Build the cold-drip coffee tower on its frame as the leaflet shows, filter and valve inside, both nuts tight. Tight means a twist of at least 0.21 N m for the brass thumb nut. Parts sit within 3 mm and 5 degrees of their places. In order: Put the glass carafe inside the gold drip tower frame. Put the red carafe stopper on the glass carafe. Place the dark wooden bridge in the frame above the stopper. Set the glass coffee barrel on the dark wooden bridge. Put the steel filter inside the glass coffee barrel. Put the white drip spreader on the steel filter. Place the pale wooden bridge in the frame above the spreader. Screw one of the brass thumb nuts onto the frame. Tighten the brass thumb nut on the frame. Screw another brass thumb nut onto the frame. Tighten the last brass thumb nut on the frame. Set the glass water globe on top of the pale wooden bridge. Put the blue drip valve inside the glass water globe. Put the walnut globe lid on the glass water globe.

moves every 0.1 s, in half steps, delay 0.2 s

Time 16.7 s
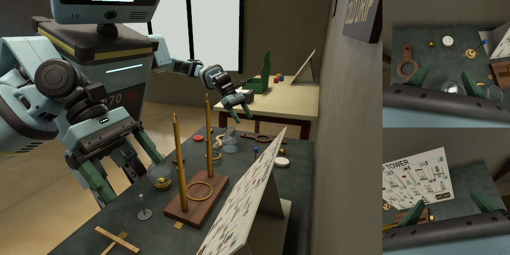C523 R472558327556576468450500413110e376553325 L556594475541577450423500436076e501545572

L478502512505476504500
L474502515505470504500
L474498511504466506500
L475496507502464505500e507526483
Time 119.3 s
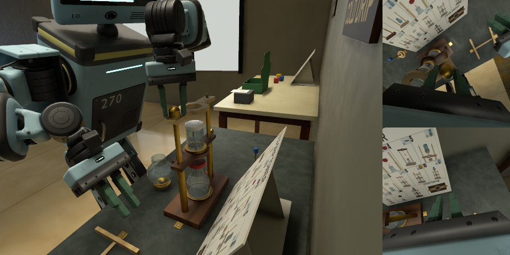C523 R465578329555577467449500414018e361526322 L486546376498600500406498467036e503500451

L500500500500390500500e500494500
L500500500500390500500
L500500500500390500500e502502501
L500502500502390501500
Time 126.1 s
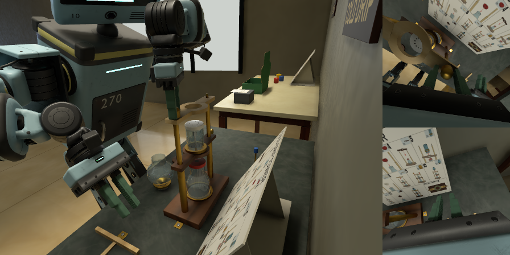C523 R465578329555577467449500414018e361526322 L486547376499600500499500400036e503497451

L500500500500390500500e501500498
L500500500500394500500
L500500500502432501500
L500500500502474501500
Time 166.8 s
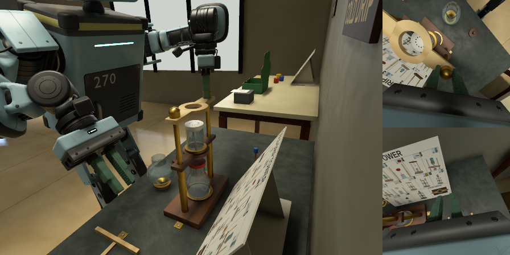C523 R465563328555577467449500414018e360524327 L509547417498600500509500600029e524495493

hold
L500500500500524500500
L500500500500546500500
L500500500498554499500
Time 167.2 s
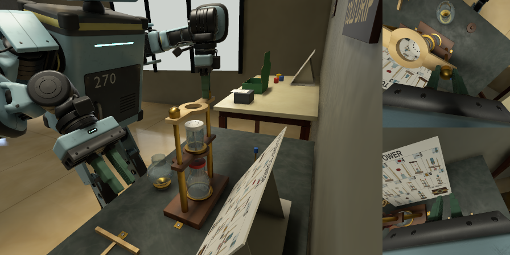C523 R465563329555577467449500414018e360524327 L509547417498600500522500598028e524496493

L501500498498554499500
L501500498500556500500
L498500499500556500500
L498500499497556501500
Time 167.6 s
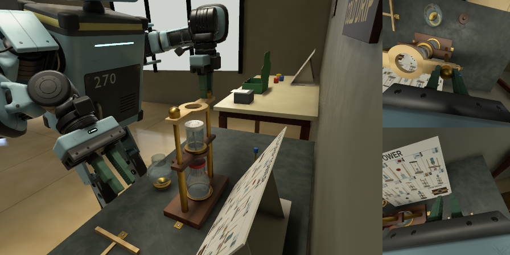C523 R465563329555577467449500414018e360524327 L510547417499600500557500582028e524497493

L498500499497552501500
L499500497497534501500
hold
hold
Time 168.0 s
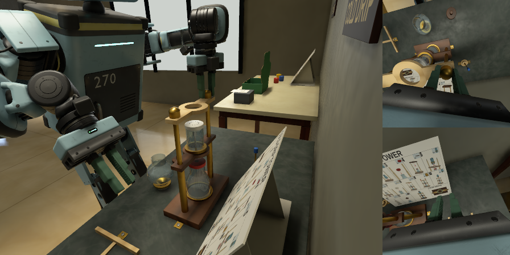C523 R465563329555577467449500414018e360524327 L510547417499600501583501556029e524498492

hold
L498500499499500502522
hold
hold
hold
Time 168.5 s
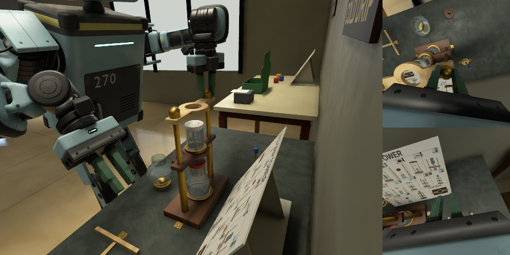C523 R465563329555577467449500414018e360524327 L510547417499600500585501553028e524498492

hold
hold
L500496500500478500500e498488499
L500488500501440498500
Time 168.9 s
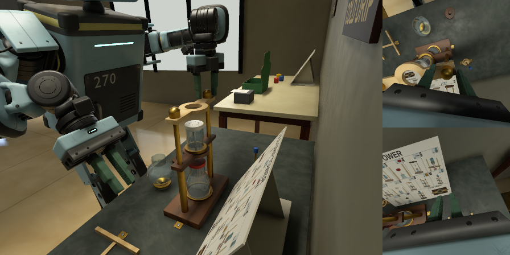C523 R465563329555577467449500414018e360524327 L509547417498600500585502553050e524498493

L501482498501412498500
L500484500502406501500
L500482500501404503500
L500482500500404500500
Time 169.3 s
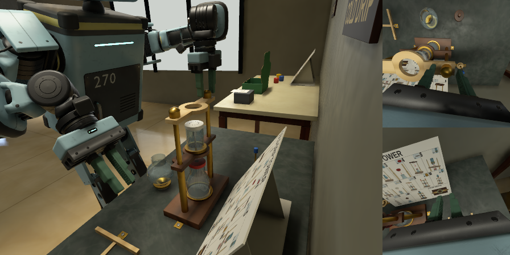C523 R465563329555577467449500414018e360524327 L509545417499600500558501581050e524495493

L500482500500404500500e497478501
L500482500502404501500e496476500
L500482500502404501500e496478500
L500482500500406500500e496478500
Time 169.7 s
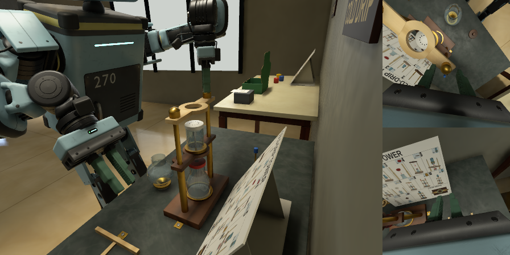C523 R465563329555577467449500414018e360524327 L509541417499600500490500599050e523491493

L500484500500404500500
L500480500500404500500
L500484500502426501500
L500494500502464501500
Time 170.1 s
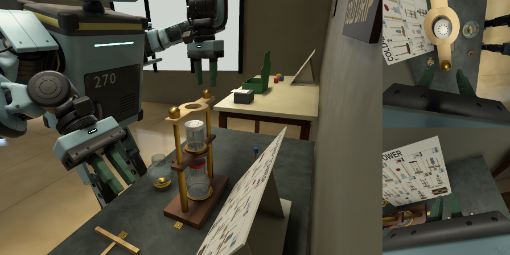C523 R465564329555577467449500414018e360524327 L509537417499600500426499567050e522487493

hold
hold
hold
L500516500500500500492
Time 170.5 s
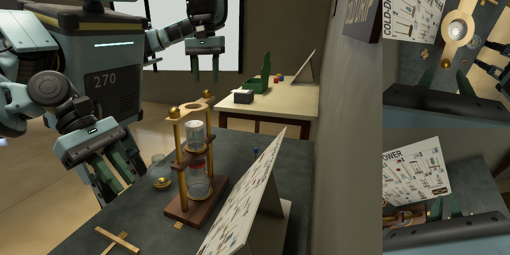C523 R465563329555577467449500414018e360524327 L509535417499600500408499539050e522485493

L502532501500500500490
L501540503
L501540503
L500536500
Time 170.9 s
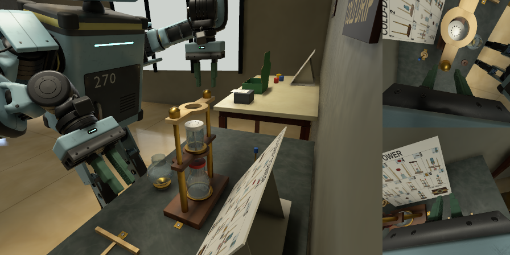C523 R465563329555577467449500414018e360524327 L510540417499600500408499539040e522487493

L500528500
L500516500
hold
hold
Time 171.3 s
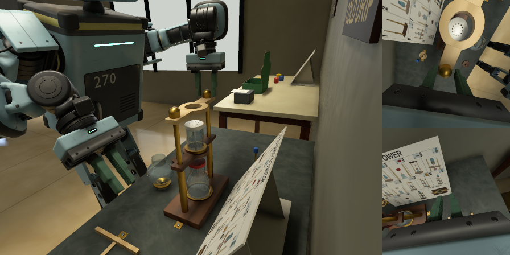C523 R465563329555577467449500414018e360524327 L509547417499600500408499539040e523491493

L500500500500500500480
hold
hold
hold
hold
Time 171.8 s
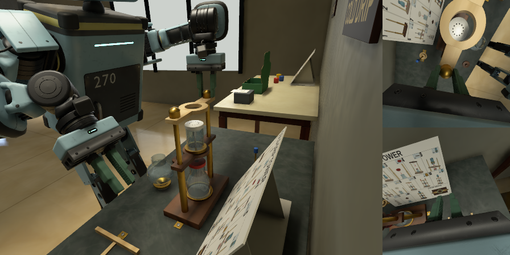C523 R465563328555577467449500414018e360524327 L510547417499600500408499539028e523491493

L497500501500500500491
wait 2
L497500501500510500500
L497500501500518500500
L497500501500524500500
L498500499500524500500
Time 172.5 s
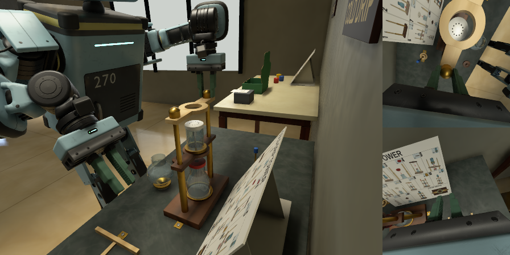C523 R465563328555577467449500414018e360524327 L510547417499600500409499542028e523491493

L498500499500516500500
hold
hold
L497500501499502502523
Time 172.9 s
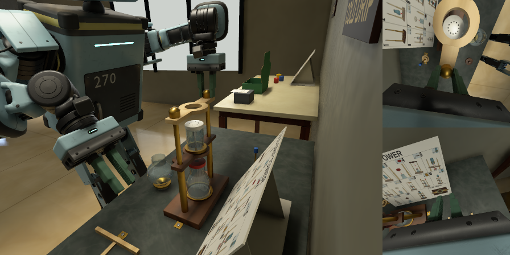C523 R465563329555577467449500414018e360524327 L510547417499600500415499552028e523491493

hold
L500500500500502500500
hold
L500498500
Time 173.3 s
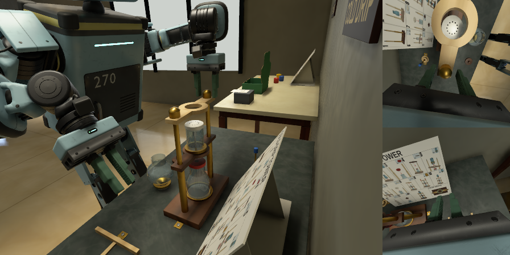C523 R465563329555577467449500414018e360524327 L509547417499600500415499553051e524492493

L500484500
L500470500
L500464500e496474500
L500464500
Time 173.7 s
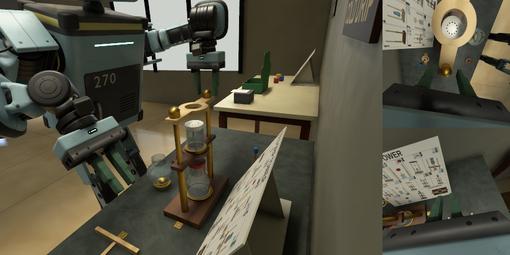C523 R465563329555577467449500414018e360524327 L510545417499600500415499553051e523491493

L500464500
L500464500
L500478500
hold
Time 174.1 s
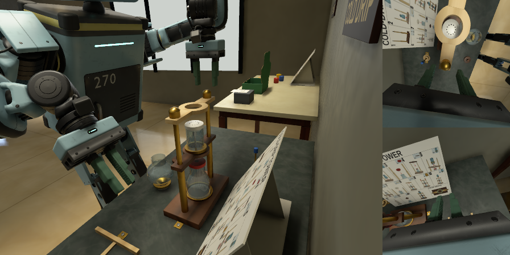C523 R465563329555577467449500414018e360524327 L510537417499600500415499553051e522486493

hold
hold
R499506517500490500504 L510510517496492500500
R498512536500480500511 L520518536490484502500
R497518555499472502500 L533526557487476505500
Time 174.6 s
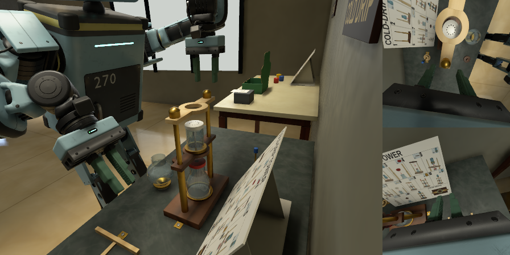C523 R465563329555577468450500414018e360524327 L510535417499600500415499553051e522485493

R496520568499468502508 L540530566482470506500
R495524574501464503500 L539534568482466506500
R495524574501462503507 L537530563482466506500
R493524573499462502500 L532526554483466504500
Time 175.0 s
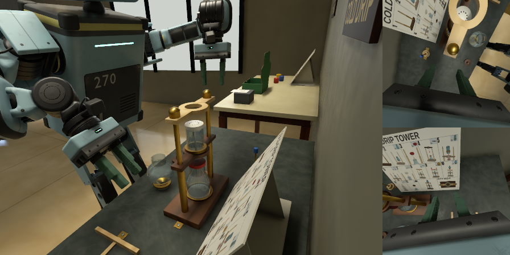C523 R465568341561577480470499405037e358524327 L517541430497599488406501535051e526490510

R493524573499462502507 L525524545484466502500
R493524573501462503500 L520522536487466501500e488512564
R493524573501462503508 L518518529487466501500
R493524573501462503500 L514514523486466498500
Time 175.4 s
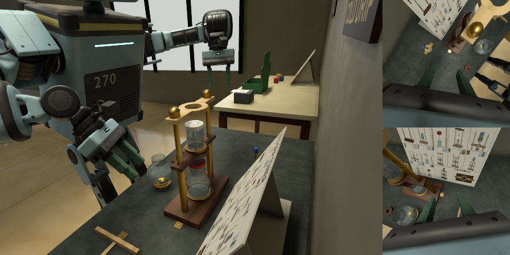C523 R463573357562578498498498400051e358526328 L523547441499597475400501509051e525496530

R492524572498464504507 L510516522486464498500
R491524574499462502500 L508514518487464499500
R492524572501462503508e525520502 L508514518488464497500
R492524572501462503500e530522502 L510518522489464495500
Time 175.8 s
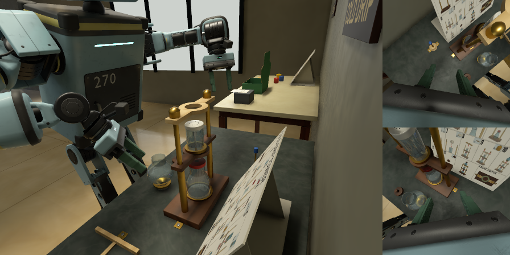C523 R462578374559580515527498404066e361531328 L526551447508594466402502482051e523499541

R492522570499464502500e533526505 L513524527487466495500
R490524572501464503500 L513530531487466495500
R491522570501462503500 L515530537487464495500
R489524569498464504500 L518538544488464493500
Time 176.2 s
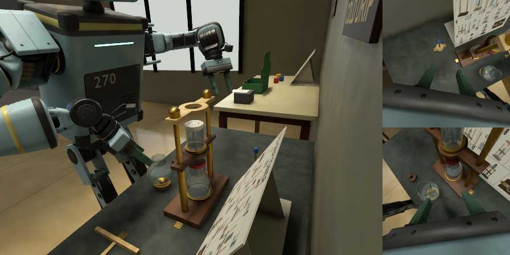C523 R460583390551580530553499415074e367536329 L528555452521590461410502457051e520502549

R490522565499466502500 L522544550488466493500
R493518553501472503500 L526550558489466491500
R495512537499480502500 L528554564488464488500
R496506520500490500500 L527556565488466488500
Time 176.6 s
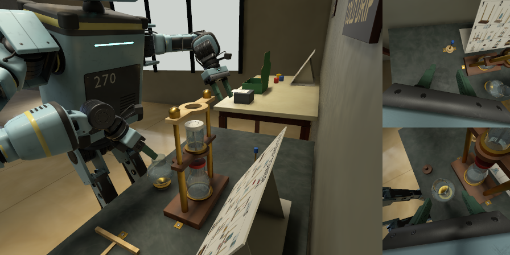C523 R458588404540581543573500432074e375543331 L533564462536585461425501434051e515507558

L524554562489468489500
L520542550492474492500
L515530537493482495500
L508514518497490497500
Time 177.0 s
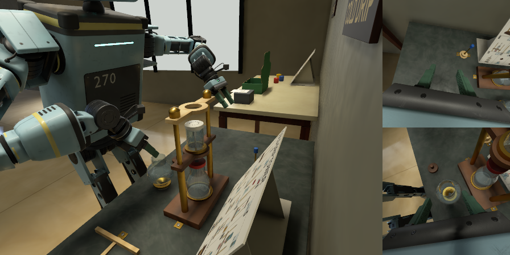C523 R457589408536582545578500437074e378546332 L538575476552578465444501417051e507512568

L502504505
hold
hold
R510518508
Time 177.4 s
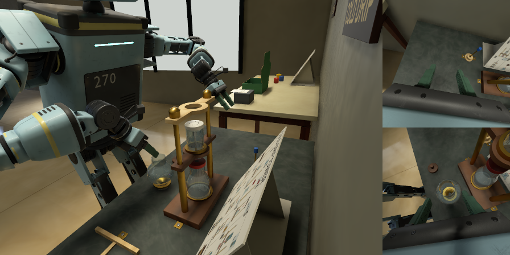C523 R457589408536582545578500437074e378546332 L540578479555576467449500414051e505513571

R518536518499500502500
R522546524
R522546524
R520542524
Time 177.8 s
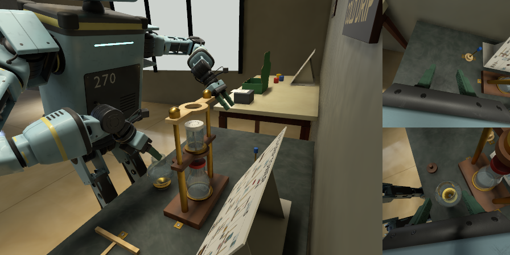C523 R460595411536582545578501437074e381549334 L540578479555576467449500414051e505513571

R516534520
R509520510
hold
hold
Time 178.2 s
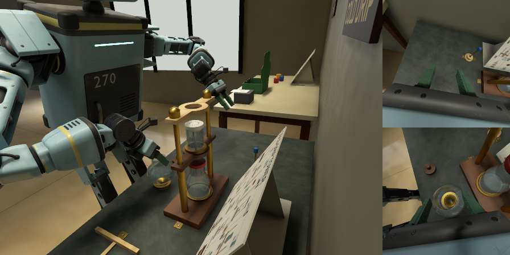C523 R464603415536582545578501437074e385556339 L540578479555576467449500414051e505513571

R498500499500500500460
R500500500500500500460
R500500500500500500460
R500500500500500500460
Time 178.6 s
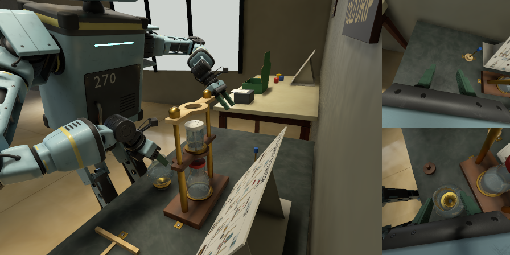C523 R464603415536582545578500437058e385556339 L540578479555576467449500414051e505513571

R500500500500500500490
R500500500500500500490
R500500500500500500490
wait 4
R500478500
R500456500e512482488
R503430497
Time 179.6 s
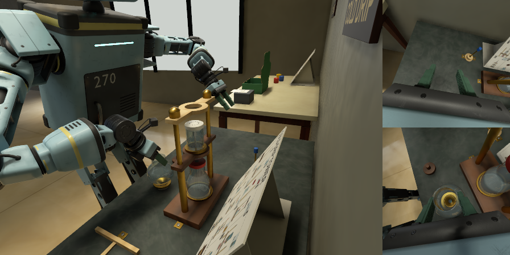C523 R464603415535582545578501437054e385556339 L540578479555576467449500414051e505513571

R506418492
R511404485
R514400482501502498500
R515398480
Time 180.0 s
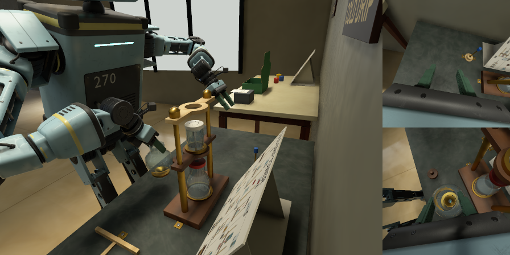C523 R465587414535582545578501437054e389551336 L540578479555576467449500414051e505514571

R516398478500502500500
R515398480500504500500e532448481
R515398485501508498500e534448486
R517396490501512498500e539448490
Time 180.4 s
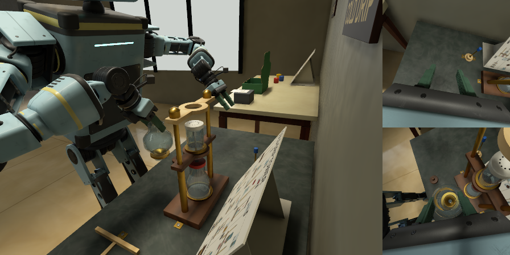C523 R468565409536582544577501436054e394542332 L540578479555576467449500414051e505514571

R518396494500516500500
R517396501500522500500
R518402510501528498500
R516410513501534498500
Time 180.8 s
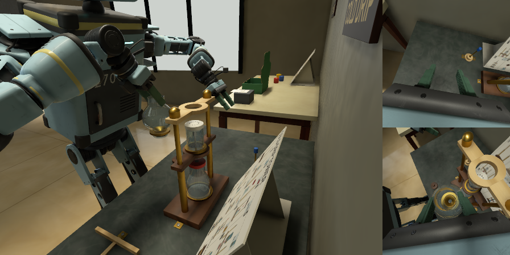C523 R471542407540582540570501428054e403530329 L540578479555576467449500414051e505513571

R515422515500536500500
R517432511501536498500
R517442505501536498500
R519456497500536500500
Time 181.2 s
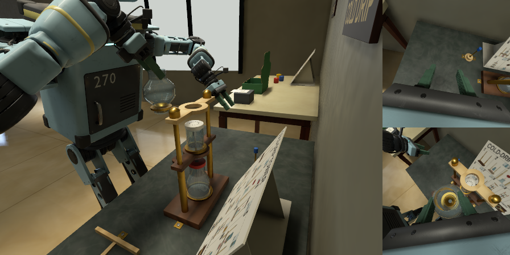C523 R474524410549582528549500413054e417518332 L540578479555576467449500414051e505513571

R521468491500536500500
R524480484501536498500
R524488478500536500500e511472505
R525496471500534500500e502466501
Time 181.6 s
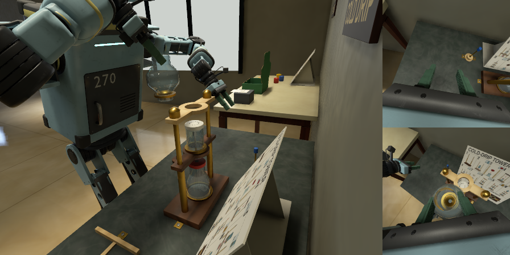C523 R478515409556582514524500403054e426508336 L540578479555576467449500414051e505513571

R522498472500532500500e496464498 Le503494499
R518498477500526500500e497474501
R512498486500518500500e501486503
R508500492
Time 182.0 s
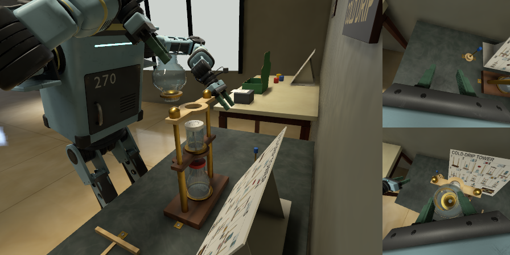C523 R484514403557582499498500400054e427501337 L540578479556576467449500414051e505513571

hold
hold
hold
R518500492
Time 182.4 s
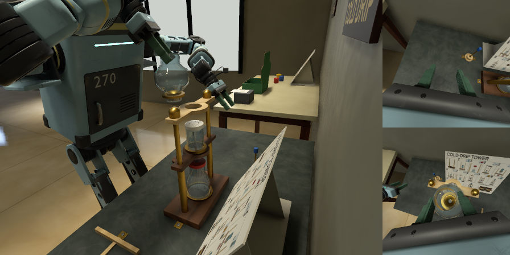C523 R485515402557582496493500400054e427499337 L540578479555576467449500414051e505513570

R538502486
R552502480
R555502477
R544508482
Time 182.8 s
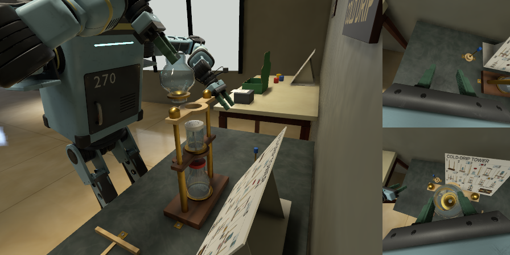C523 R490515400557582496493500400054e427500337 L540578479555576467449500414051e505513570

R529514488
R513510495
hold
hold
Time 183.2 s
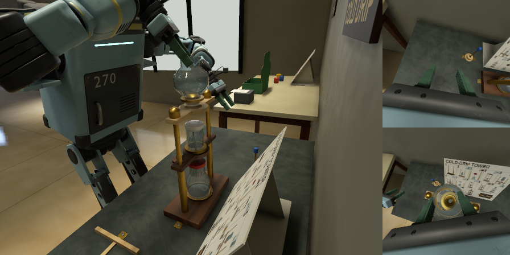C523 R499517396557582496493500400054e429502338 L540578479555576467449500414051e505513570

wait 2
R497502501
R497504501
R500508500
R500510500
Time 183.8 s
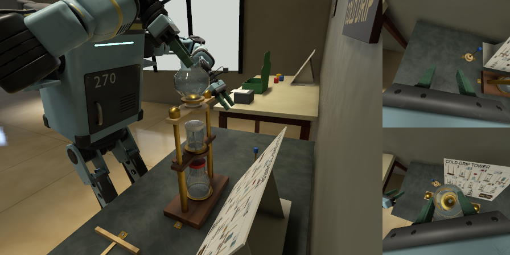C523 R499518396557582496493500400054e429503338 L540578479555576467449500414051e505513570

R500510500
R500508500
R499508502
R497508501
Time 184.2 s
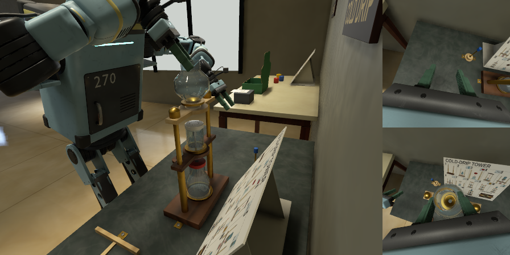C523 R499520396557582496493500400054e428504338 L540578479555576467449500414051e505513570

R498508499
R500506500
hold
hold
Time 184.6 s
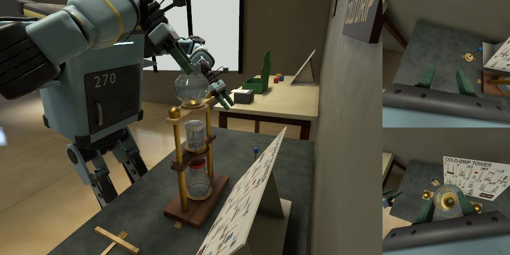C523 R499522396557582496493500400054e428505337 L540578479555576467449500414051e505513570

R500504500500500500520
hold
hold
hold
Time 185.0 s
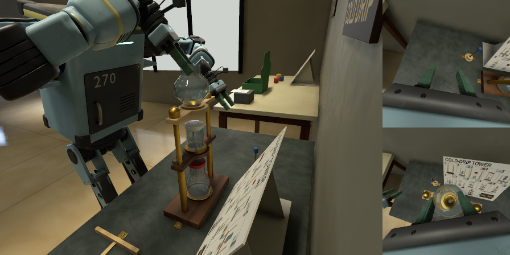C523 R499522396557582496493500400062e428506337 L540578479555576467449500414051e505513570

hold
hold
R487482501 L506506481504504506500
R471464501 L512514460511508511496
R456450490500504500500 L516518440515512517500
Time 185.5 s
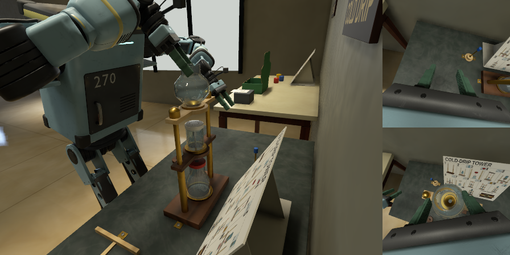C523 R499522396557582496493500400074e428506337 L540578479555577467449500414051e505513570

R444452472500510500500 L520522426519514521500
R445478445499520497500 L522522420521516522500
R451508419500528496500 L522524416520518524496
R465538407500534496500e427520463 L523526419520516524500e544494388
